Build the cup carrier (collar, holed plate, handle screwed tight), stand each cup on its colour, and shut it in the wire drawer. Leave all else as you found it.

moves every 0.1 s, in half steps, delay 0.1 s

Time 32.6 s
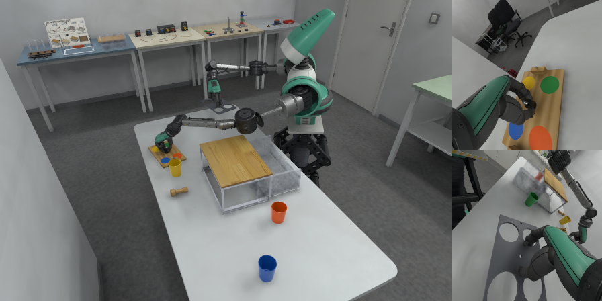C536 R486700655501600500519500402052t515512625i523574625m506583625r490542556l478542551e550669714 L418723562500600500596500472014t514471624i523441625m506442625r490457556l478458551e523665538

hold
L511496506t502491498i499506498m500502500
L523492513
L536494522m500502499
L548496531m500503499
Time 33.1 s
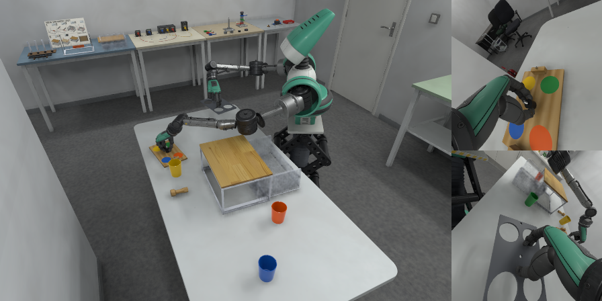C536 R486700655501600500519500402052t515512625i523574625m506583625r490542556l478542551e550669714 L421722563500600500596500472015t515471624i523441625m506441625r490457556l478458551e525665532

L556498538501500498500
L558500539t501489497i499507498m500503499
L560500540t501487496i499508497m500504498
L560500540
L559500542i499509497
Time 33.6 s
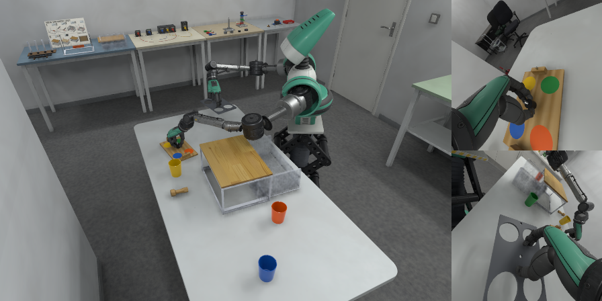C536 R486700655501600500519500402052t515512625i523574625m506583625r490542556l478542551e550669714 L436722574500600500596500472014t515470624i523441625m506442625r490457556l478458551e531665522

L559498542
L560498540e513492482
L558500539
L558498539
L560500540
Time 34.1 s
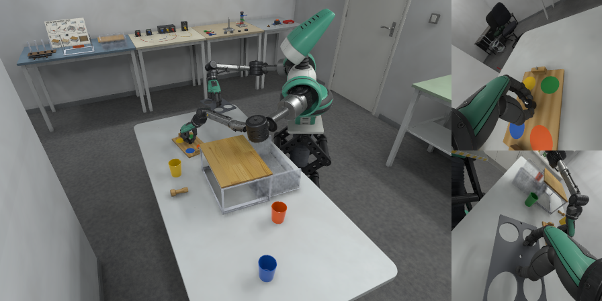C536 R486700655501600500519500402052t515512625i523574625m506583625r490542556l478542551e550669714 L451722584500600500596500472014t514470624i524441625m506441625r490457556l478458551e535664518

L559500542
L559500542
L560498540
L558498539
L556500538
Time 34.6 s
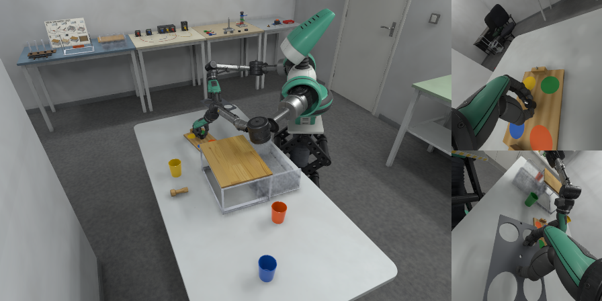C536 R486700655501600500519500402052t515512625i523574625m506583625r490542556l478542551e550669714 L467722595500600500596500472014t514470624i524441625m506441625r490457556l478458551e536665517

L554500538
L547500533t502492498i498507498m500502499e493498506
L539500526
L529500519t502491498m500503499
L520502514t502491498m500503499
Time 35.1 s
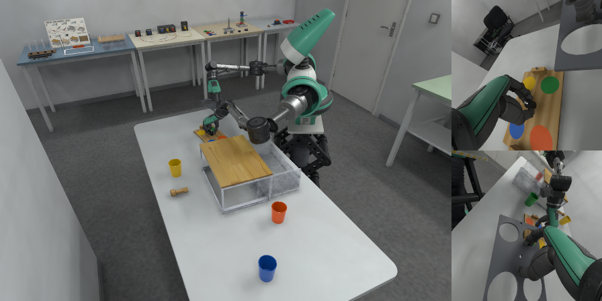C536 R486700655501600500519500402052t515512625i523574625m506583625r490542556l478542551e549670714 L479722604500600500596500472015t514471624i523441625m506441625r490457556l478458551e535666518

L511502506
L504500501
hold
hold
Lt501495499i499503499m500501500
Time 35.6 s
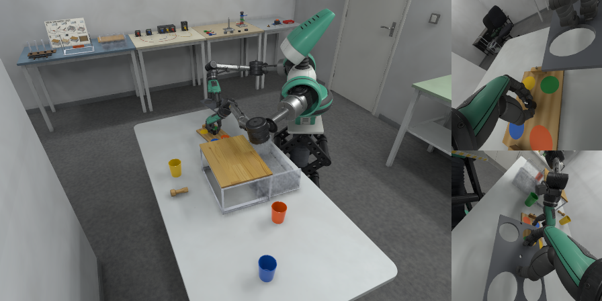C536 R486700655501600500519500402052t515512625i523574625m506583625r490542556l478542551e550669714 L481722605501600500596500472015t515471624i523441625m506441625r490457556l478458551e535666518

R500496500 L500498500t500499500i500500501m500500501
Lt500501500i500499500m500499500
L500498500t500502500i500499500m500498500
L500498500t500502500i500498499m500498499
L500494500t500503500i500497500m500497500
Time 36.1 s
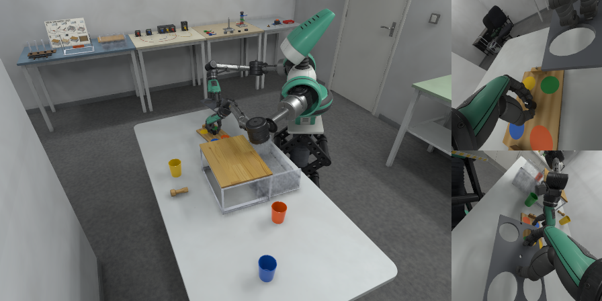C536 R486700655501600500519500402052t515512625i523574625m506583625r490542556l478542551e549669714 L481722605501600500596500472019t514473624i523439626m507439626r490457556l478458551e534666518

L500478500t500507500i500490500m500489500r500501504l500501503
L501458498t500512500i500485500m500484500
L498442493500498500500t501511500i500485500m500485500r500503504l501502506
L496434483500492500500t501506500r500501505l500501503
L489426462501480503500r500501505l500500503
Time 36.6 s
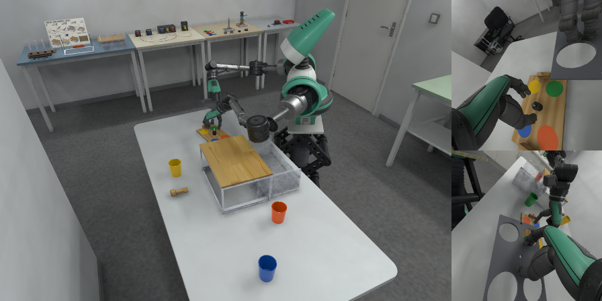C536 R486700655501600500519500402052t515512625i523574625m506583625r490542556l478542551e549669714 L480711603500600500597500474049t515485624i523422626m507422626r490460561l478460556e535662517

R501498496 L484420441501468503500l500500502
R500504478 L480420428501462503500e521466474
R495512456 L478426428503460503500r500500502l501501502
R492518431 L478440428503460503500
R490520413 L479456430501462503500
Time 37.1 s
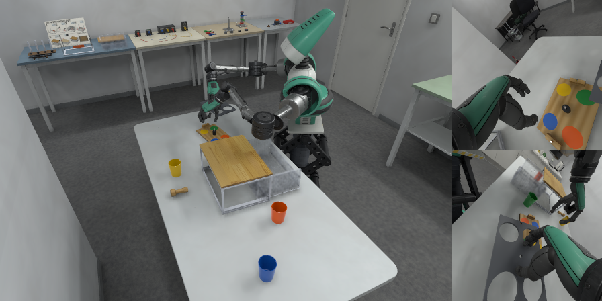C536 R485702646501600500519500402052t515512625i523574625m506583625r490542556l478542551e547670709 L475691586497600503600503507050t515486624i523421626m507421626r490460566l479461559e540655511

R488520401500498500500 L479472432501462503500
R489522400 L480484433503460503500
R489522400 L482494433503460503500
R489520404e477496429 L482498435501462503500
R491518415e482492435 L481498437501462503500
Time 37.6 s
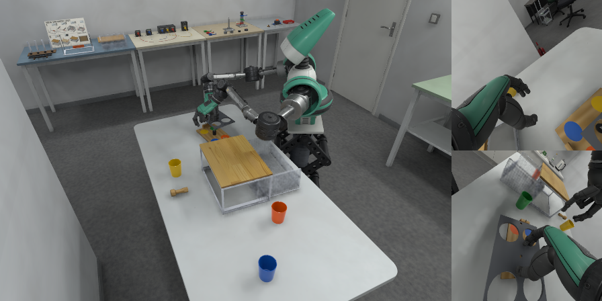C536 R482709618501600500520500402052t515512625i523574625m506583625r490542556l478542551e540671690 L469687566493600503589505545050t515486624i523421626m507421626r490460566l479461559e544654508

R491514428499500502500e488494442 L481500437503462503500
R493512446e492496452 L482500435503460503500
R496508460 L482500435501460503500
R500502478 L483498438500462504500
R500500494 L483500438502462505500
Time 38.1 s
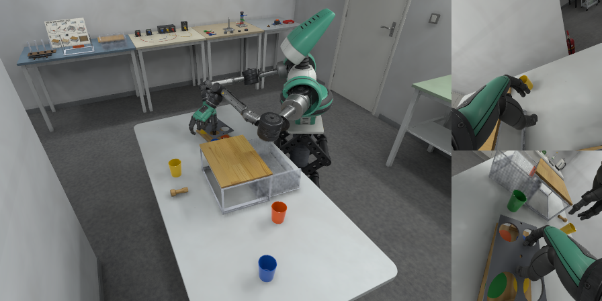C536 R480711606501600500521500402052t515512625i523574625m506583625r490542556l478542551e538670679 L465687551489599502570506571050t515486624i523421626m507421626r490460566l479461559e546654506

L482500435503462503500e500494500
L482498435503462503500
L482498435503460503500
L481500437501460503500
L481500437501462503500
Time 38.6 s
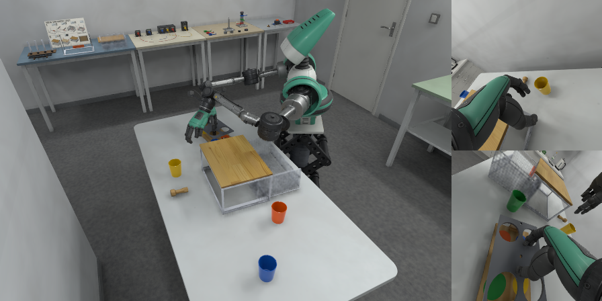C536 R480711606501600500521500402052t515512625i523574625m506583625r490542556l478542551e538670679 L459687532485599500536505593050t515486624i523421626m507421626r490460566l479461559e545654507

L481498437502462505500
L482498435502460505500
L482500435501462503500
L482508435501462503500
L482516435503464503500
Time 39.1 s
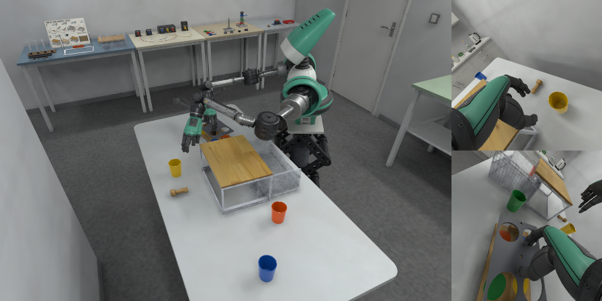C536 R480711607501600500520500402052t515512625i523574625m506583625r490542556l478542551e538670679 L455688516483598497505504600050t515486624i523421626m507421626r490460566l479461559e541655509

L480528435503466503500e484498513
L480542433500468504500e484506515
L479556430500470504500e480512518
L479568430501472503500
L479576432501474503500
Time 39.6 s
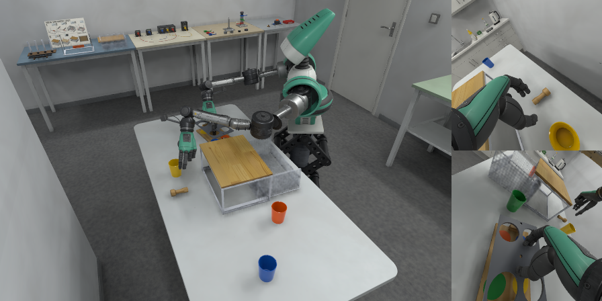C536 R480711607501600500520500402052t515512625i523574625m506583625r490542556l478542551e538670679 L449700497482598494476502597050t515486624i523421626m507421626r490460566l479461559e536657514

L480574435501476503500
L486562448501482503500
L490542464499488502500
L494522481499494502500
hold
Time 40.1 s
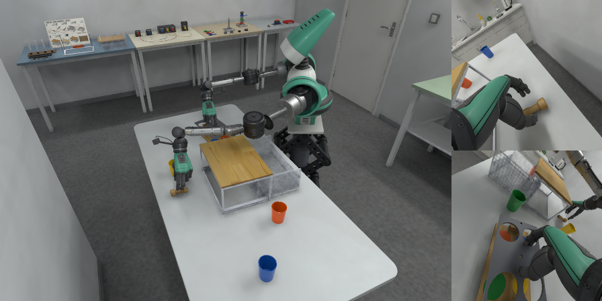C536 R480711607501600500520500402052t515512625i523574625m506583625r490542556l478542551e538670679 L446714485482598492461500592050t515486624i523421626m507421626r490460566l479461559e530662523

hold
hold
hold
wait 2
L507512503
L513528505500498500500
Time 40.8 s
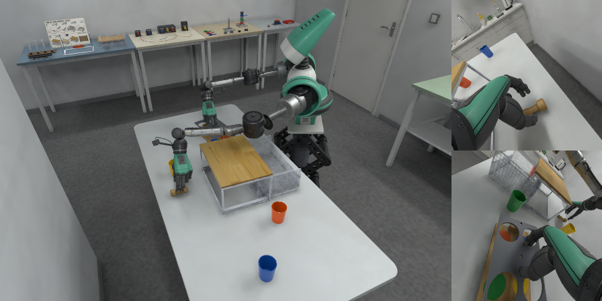C536 R480711607501600500521500402052t515512625i523574625m506583625r490542556l478542551e538670679 L447716485481598492461500592050t515486624i523421626m507421626r490460566l479461559e530662522

L512538502
L506540500
L504536501
L501526503
L500514500
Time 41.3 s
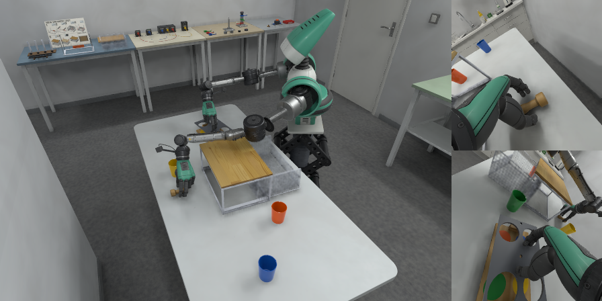C536 R480711607501600500521500402052t515512625i523574625m506583625r490542556l478542551e538670679 L448725486481598492461500592050t515486624i523421626m507421626r490460566l479461559e531666522

L500504500
hold
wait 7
R504498500498502499500
R505500498498504499500
R504504500
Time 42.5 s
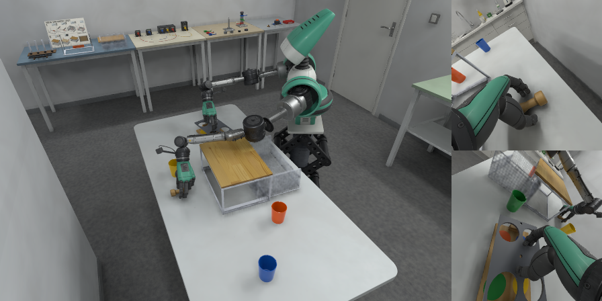C536 R481711606501600499519499402052t515512625i523574625m506583625r490542556l478542551e538671680 L448726486481598492461500592050t515486624i523421626m507421626r490460566l479461559e531666523

R502508501
R500510500 L500498500
R500510500
R500508500
R500508500
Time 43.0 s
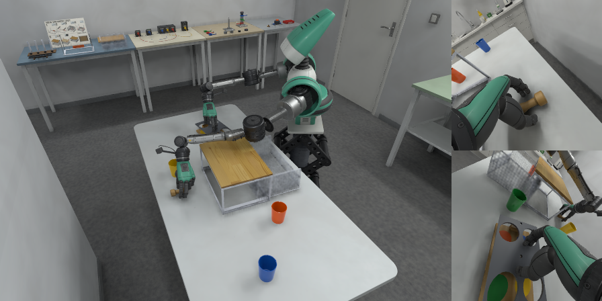C536 R481714606501600499519499402052t515512625i523574625m506583625r490542556l478542551e538672680 L448725486481598492461500592050t515486624i523421626m507421626r490460566l479461559e531666523

R502508501
R502508501
R500508500
R500508500
R500508500
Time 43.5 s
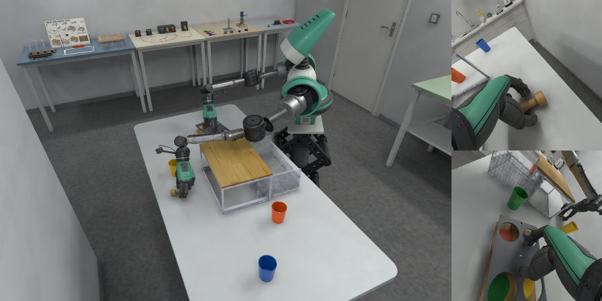C536 R481716606501600499519499402052t515512625i523574625m506583625r490542556l478542551e538673679 L448725486481598492461500592050t515486624i523421626m507421626r490460566l479461559e531666523

R502510501
R503510499
R500508500
R500498500
hold
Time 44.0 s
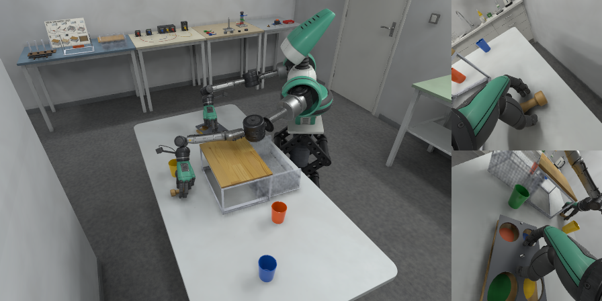C536 R481718606501600500519499402052t515512625i523574625m507583625r490542556l478542551e539674679 L448725486481598492461500592050t515486624i523421626m507421626r490460566l479461559e531666523

hold
hold
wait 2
Lt500495500i500505500m500505500
hold
Lt500495500i500506500m500506500
